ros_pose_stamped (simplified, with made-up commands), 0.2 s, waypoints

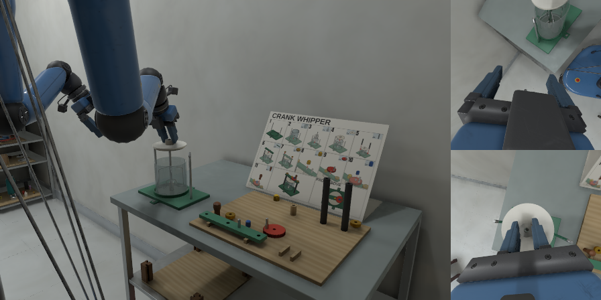R 493 116 202, 46 19 -87, 39 -92 0, 27. L 393 328 233, 50 -30 -81, -83 -44 -35, 94. Base. Camera -197 -710 453, 74 62 -27, 65 -76 0
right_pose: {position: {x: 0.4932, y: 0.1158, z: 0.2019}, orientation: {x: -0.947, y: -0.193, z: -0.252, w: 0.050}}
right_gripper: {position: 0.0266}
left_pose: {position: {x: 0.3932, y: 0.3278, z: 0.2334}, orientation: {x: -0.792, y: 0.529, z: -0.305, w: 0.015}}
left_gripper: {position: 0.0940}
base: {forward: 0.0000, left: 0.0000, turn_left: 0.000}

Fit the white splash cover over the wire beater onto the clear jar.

right_pose: {position: {x: 0.4926, y: 0.1151, z: 0.1858}, orientation: {x: -0.947, y: -0.193, z: -0.251, w: 0.050}}
right_gripper: {position: 0.0000}
left_pose: {position: {x: 0.3930, y: 0.3278, z: 0.2335}, orientation: {x: -0.792, y: 0.529, z: -0.305, w: 0.015}}
base: {forward: -0.0001, left: 0.0002, turn_left: 0.000}
